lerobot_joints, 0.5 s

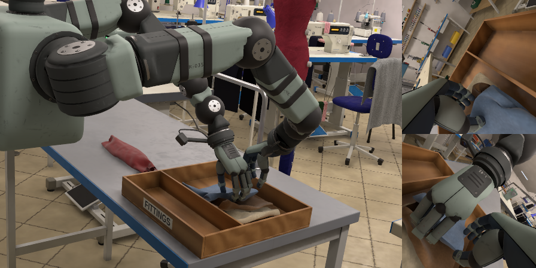R joints 109 11 4 67 -43 -39 -71, 557 -123 890, 0 5 -100, -1 100 5, 31, tips 12 18 104, 17 61 105, 3 61 105, -11 61 103. L joints 107 -8 39 80 2 -13 -79, 487 -122 867, 13 3 -99, 0 100 3, 30, tips 13 -18 104, 18 -60 105, 3 -61 105, -11 -61 102. Torso joints 748. Base. Camera -264 -955 1354, 59 75 -30, 80 -59 9
{"right_j1.pos": 108.6, "right_j2.pos": 10.9, "right_j3.pos": 3.8, "right_j4.pos": 67.4, "right_j5.pos": -43.0, "right_j6.pos": -38.7, "right_j7.pos": -71.0, "right_grip.pos": 38, "right_thumb_x.pos": 12.3, "right_thumb_y.pos": 17.7, "right_thumb_z.pos": 104.3, "right_index_x.pos": 17.4, "right_index_y.pos": 61.1, "right_index_z.pos": 105.4, "right_middle_x.pos": 3.0, "right_middle_y.pos": 61.1, "right_middle_z.pos": 105.3, "right_ring_x.pos": -10.6, "right_ring_y.pos": 61.1, "right_ring_z.pos": 102.5, "left_j1.pos": 107.4, "left_j2.pos": -7.6, "left_j3.pos": 38.8, "left_j4.pos": 80.2, "left_j5.pos": 2.5, "left_j6.pos": -13.4, "left_j7.pos": -78.8, "left_grip.pos": 38, "left_thumb_x.pos": 12.8, "left_thumb_y.pos": -17.7, "left_thumb_z.pos": 104.4, "left_index_x.pos": 17.7, "left_index_y.pos": -60.3, "left_index_z.pos": 105.0, "left_middle_x.pos": 3.2, "left_middle_y.pos": -61.1, "left_middle_z.pos": 105.2, "left_ring_x.pos": -10.5, "left_ring_y.pos": -61.5, "left_ring_z.pos": 102.4, "t1.pos": 747.7, "forward.pos": 0.0, "left.pos": 0.0, "turn_left.pos": 0.0}

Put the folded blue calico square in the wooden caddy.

{"right_j1.pos": 108.5, "right_j2.pos": 10.9, "right_j3.pos": 3.8, "right_j4.pos": 67.4, "right_j5.pos": -43.0, "right_j6.pos": -38.7, "right_j7.pos": -71.0, "right_grip.pos": 38, "right_thumb_x.pos": 12.5, "right_thumb_y.pos": 17.3, "right_thumb_z.pos": 104.4, "right_index_x.pos": 17.3, "right_index_y.pos": 61.3, "right_index_z.pos": 105.4, "right_middle_x.pos": 3.0, "right_middle_y.pos": 61.1, "right_middle_z.pos": 105.4, "right_ring_x.pos": -10.6, "right_ring_y.pos": 61.4, "right_ring_z.pos": 102.5, "left_j1.pos": 106.7, "left_j2.pos": -7.9, "left_j3.pos": 38.6, "left_j4.pos": 79.6, "left_j5.pos": 2.3, "left_j6.pos": -13.1, "left_j7.pos": -79.0, "left_grip.pos": 38, "left_thumb_x.pos": 12.7, "left_thumb_y.pos": -17.9, "left_thumb_z.pos": 104.4, "left_index_x.pos": 17.8, "left_index_y.pos": -60.1, "left_index_z.pos": 105.1, "left_middle_x.pos": 3.2, "left_middle_y.pos": -61.6, "left_middle_z.pos": 105.2, "left_ring_x.pos": -10.6, "left_ring_y.pos": -61.4, "left_ring_z.pos": 102.4, "t1.pos": 747.7, "forward.pos": 0.0, "left.pos": 0.1, "turn_left.pos": 0.0}
